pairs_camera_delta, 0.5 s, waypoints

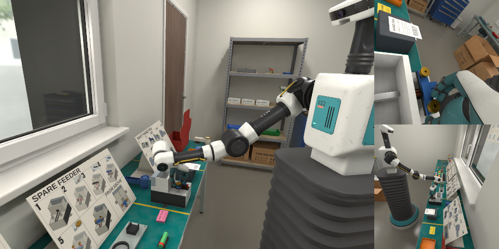R -42 284 1006, -4 96 28, 82 -12 56, 34, tips 15 23 124, 23 71 125, 6 72 125, -10 41 66, -22 39 59. Base. Camera 1424, 4 -96 -27

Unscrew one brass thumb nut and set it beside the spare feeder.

position x=+0 y=-1 z=+0 rotation rx=+0.0 ry=-0.2 rz=+0.0 grip=-30 thumb thumb_x=+0 thumb_y=+12 thumb_z=+0 index index_x=+0 index_y=-13 index_z=+0 middle middle_x=+0 middle_y=-12 middle_z=+0 ring ring_x=+0 ring_y=+0 ring_z=+0 little little_x=+0 little_y=+0 little_z=-1 | base forward=+0 left=+0 turn_left=+0.0
